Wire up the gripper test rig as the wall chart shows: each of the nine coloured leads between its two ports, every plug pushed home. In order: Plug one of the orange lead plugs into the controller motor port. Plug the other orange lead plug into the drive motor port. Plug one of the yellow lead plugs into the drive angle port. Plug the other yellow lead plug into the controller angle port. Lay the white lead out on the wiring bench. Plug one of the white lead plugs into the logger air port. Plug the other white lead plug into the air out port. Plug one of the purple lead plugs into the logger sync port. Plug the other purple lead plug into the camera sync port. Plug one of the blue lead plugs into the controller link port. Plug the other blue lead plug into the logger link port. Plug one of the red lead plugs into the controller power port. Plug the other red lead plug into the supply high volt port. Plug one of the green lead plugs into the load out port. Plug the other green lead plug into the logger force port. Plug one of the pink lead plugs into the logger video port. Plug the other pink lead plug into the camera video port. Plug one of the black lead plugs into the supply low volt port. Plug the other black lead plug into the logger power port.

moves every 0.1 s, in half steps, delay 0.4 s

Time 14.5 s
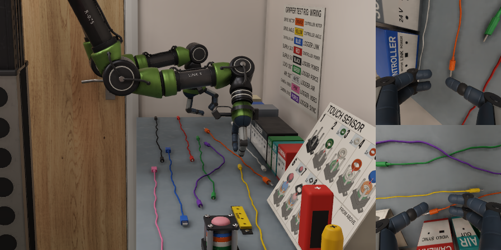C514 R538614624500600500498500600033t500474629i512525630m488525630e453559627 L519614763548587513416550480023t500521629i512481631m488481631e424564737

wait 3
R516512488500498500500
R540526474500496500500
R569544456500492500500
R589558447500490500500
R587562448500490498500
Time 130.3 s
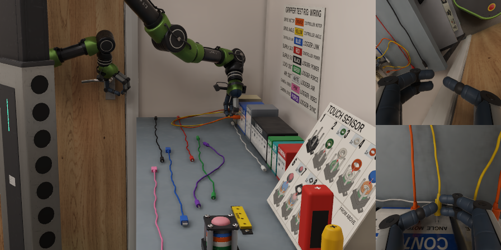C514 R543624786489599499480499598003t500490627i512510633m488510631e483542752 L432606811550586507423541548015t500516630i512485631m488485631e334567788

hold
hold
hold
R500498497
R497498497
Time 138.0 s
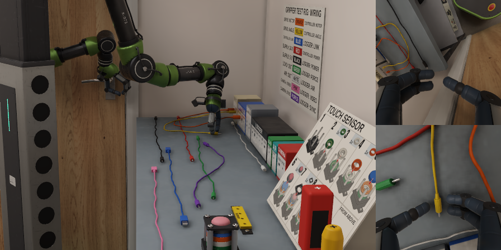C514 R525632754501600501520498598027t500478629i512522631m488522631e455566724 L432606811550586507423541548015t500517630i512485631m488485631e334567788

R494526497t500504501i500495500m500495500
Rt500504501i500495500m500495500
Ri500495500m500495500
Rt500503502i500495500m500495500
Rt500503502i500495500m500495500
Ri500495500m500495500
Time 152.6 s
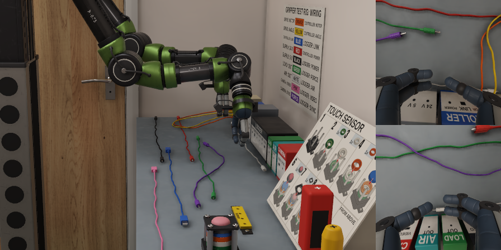C514 R541613646500600500490500600018t500482629i512517631m488517630e452559663 L531613746500600500490500600021t500520630i512482631m488482631e451551755

hold
hold
R498498500 L498500500
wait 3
R514510497500500496500t500496500i500505500m500505500
R533526493501502492500t500492500i500508500m500508500
R560546486501502486500i500508500
R578560482502502482500
R582566482502500482500
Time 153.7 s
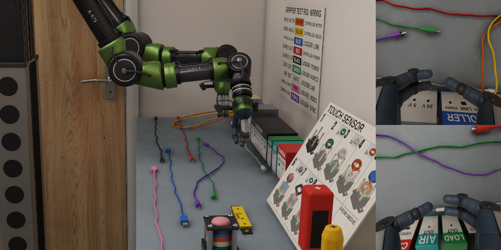C514 R541614646500600500490500600019t500481629i512517631m488518630e452558663 L531614745500600500490500600021t500520630i512482631m488482631e451551755

R574564483502500484500
R551552489501500488500
R529540495
R510532499
R498526502
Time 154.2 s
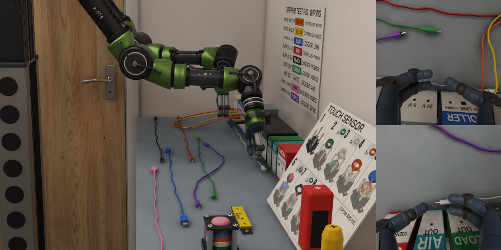C514 R554624643509600501491500600034t500474629i512525631m488525630e461553662 L532614745500600500490500600021t500520630i512482631m488482631e451551755

R486518501
R472512499 L498498502
R460506498
R450502497
R446502497m500501501
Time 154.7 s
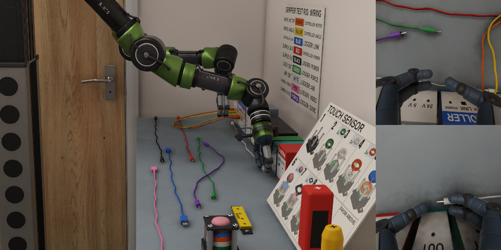C514 R560632642513599502491500600034t500474629i512525631m488525630e469547661 L531614745500600500490500600021t500520630i512482631m488482631e451551755

R444500496
R444500496m500502502
R444502496
R444502494m500502502
R444502494
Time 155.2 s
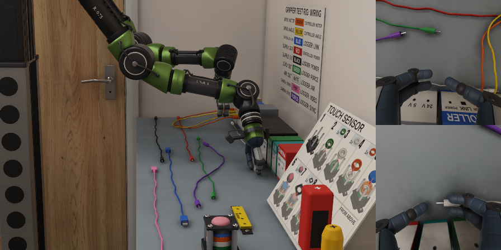C514 R552633641513599502491499600034t500474629i512525631m488524630e461553661 L531614745500600500490500600021t500520630i512482631m488482631e451551755

R444500494m500502502
R448498497
R458484498i500499500
R472470499
R484458500
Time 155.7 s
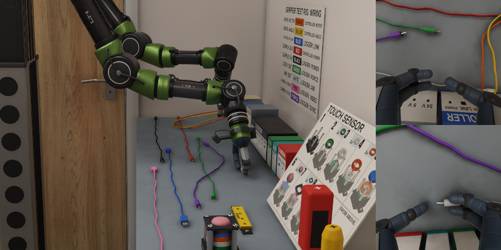C514 R542633640513599502491499600034t500474629i512525631m488525630e449560661 L531614745500600500490500600021t500520630i512482631m488482631e451551755

R492458501m500500499
R494470501m500499499
Ri500501500
hold
R498496500
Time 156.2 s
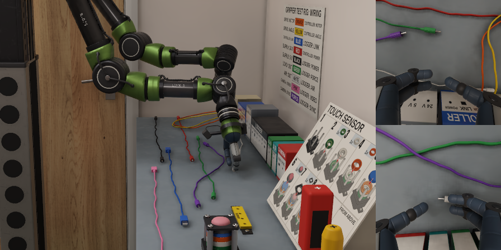C514 R536629640513599502491500600034t500474629i512525631m488526632e441564661 L531614745500600500490500600021t500520630i512482631m488482631e451551755

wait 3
R498494502t500504500i500496500m500495500
R498486502t500505500i500495500 L498498504500502500500
R500470502497502506500i500495500m500495500 L497498506
R500454502497504512500t500501500i500499500m500499500
R502440504498512516500t500504498i500497498m500496498
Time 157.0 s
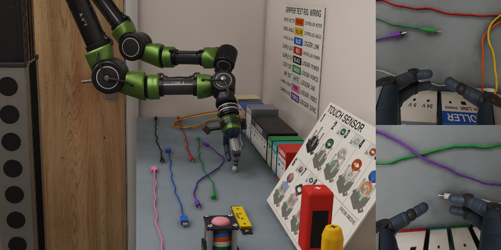C514 R536626640513599502491500600034t500474629i512525631m488525631e441564661 L531614745500600500490500600021t500520630i512482631m488482631e451551755

R499440506500522518500t500502500i500497500m500498500
R499450506500538516500t500505498i500496499m500496498
R499466508501550510500t500509495i500493497m500493497
R499480508502560500500t500501500i500499500m500499500
R499488510503566492500t500497503i500501502m500502502
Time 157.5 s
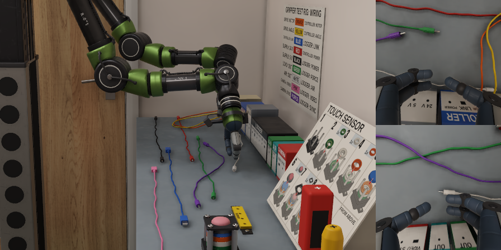C514 R536619640507600500495500600023t500480628i512520630m488519630e445562661 L531613746500600500491500600021t500520630i512482631m488482631e451551755

R497494510504566484500t500495504i500503502
R497496510504566476500m500502501
R495498510507564473500
R495500510509564469500
R495498508511562467500
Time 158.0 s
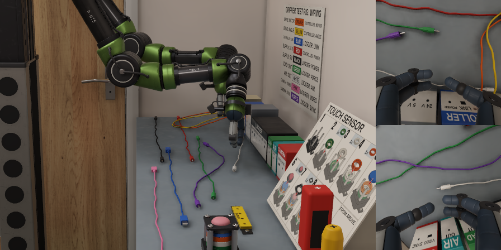C514 R536614641504600500526499597015t500484628i512516630m488516630e452559661 L532614746500600500491500600021t500520630i512482631m488482631e451551755

R495500508513562467500
R495498508515562467500
R495498510517562468500
R497498510521562470500
R497500510523562472500
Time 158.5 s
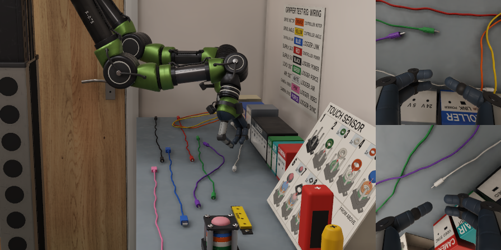C514 R536614643522598499564486575020t500481630i512518630m488518631e449560661 L531614746500600500491500600021t500520630i512482631m488482631e451551755

R497498510524558476500
R497500508522552480500
R497498508520542486500
R497498506513530491500
R498498504509516495500
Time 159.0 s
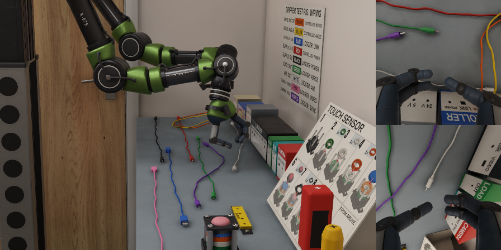C514 R537614644542591497584463540020t500481630i512518630m488518631e442564660 L531614746500600500491500600021t500520630i512482631m488482631e451551755

hold
R498498502
hold
hold
R498514504504508502500t500496500i500504500m500504500
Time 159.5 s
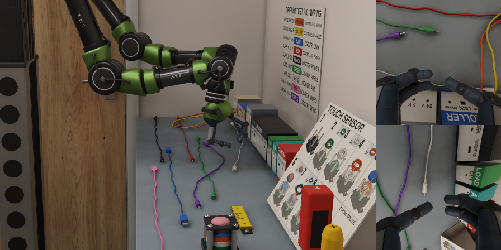C514 R537614646549587494587451511020t500481630i512518630m488518631e438565660 L531614746500600500491500600021t500520630i512482631m488482631e451551755

R499534508507516507500
R501558512512524519500m500503500
R503574514517530530500
R503574514516526538500
R503566510514520542500
R501550506510512543500
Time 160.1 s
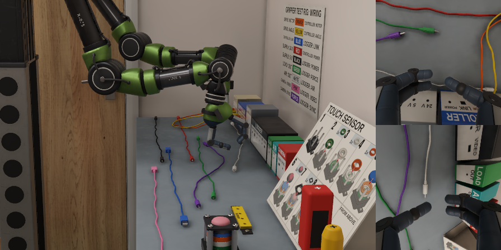C514 R537617646548588494588452504026t500478630i512521630m488521631e440564659 L531613746500600500491500600021t500520630i512482631m488482631e451551755

R502534504508506545500
R500518502506502541500
R500506502503500534500
R498500502502500522500
R496496502
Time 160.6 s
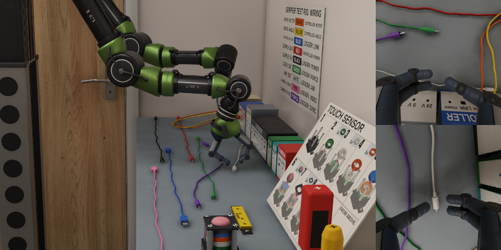C514 R537631648523597497597477487027t500477630i512522630m488521631e459554657 L532614746500600500491500600021t500520630i512482631m488482631e451551755

hold
hold
hold
hold
hold
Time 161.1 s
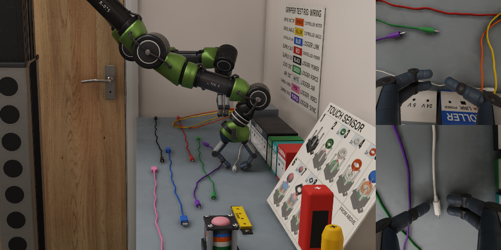C514 R537633648504600499599496486027t500477630i512522630m488521631e472543656 L532614746500600500491500600021t500520630i512482631m488482631e451551755

R496512502500498500500t500504500i500496500m500496500
R494524499t500505500i500495500m500495500
R494522499t500505500i500495500m500495500
Rt500504501i500495500m500495500
R496514500i500495500m500495500
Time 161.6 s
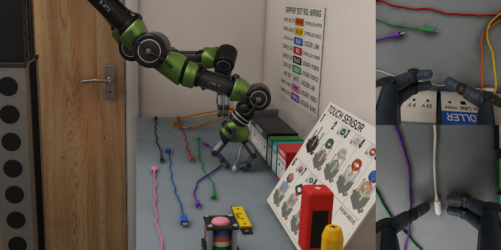C514 R537633648504600500599496486027t500477630i512522630m488521631e472543655 L531614746500600500491500600021t500520630i512482631m488482631e451551755

Rt500502502i500495500m500495500
Rt500502502i500495500m500495500
Rt500502503i500496501m500495501
Rt500497503i500501501m500500501
R492512501t500501500i500498499m500497499
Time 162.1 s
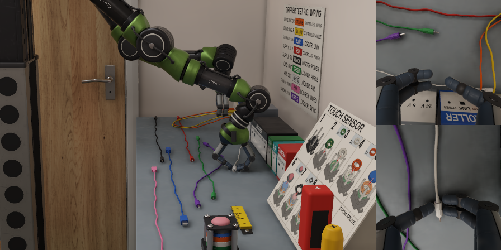C514 R537635648504600500599496487010t500486627i512513630m488513630e476539655 L531613746500600500491500600021t500520630i512482631m488482631e451551755

Rt500506496i500494496m500494496
Rt500510494i500491495m500491495 L500500500
L500498500t500504500i500496500m500496500
R492506501500500496500t500509496 L498490502t500507500i500493500m500493500
R490504501499500492500 L498480502498500498500t500506500
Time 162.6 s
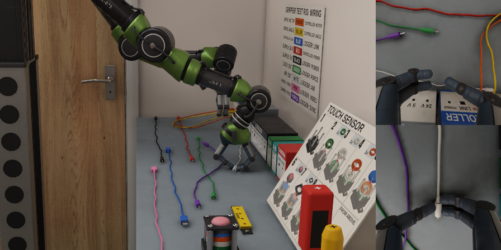C514 R537635648504600499599496487006t500488626i512511629m488511629e476539655 L531613746500600500491500600021t500520630i512482631m488482631e451551755

R490498501498500482500 L498464502497500494500
R492490501497500472500 L498450502497500492500
R492480499496500461500 L496438502497500488500
R492468495494500457500 L496436502495500487500
R491454489494500457500 L496444502495498489500
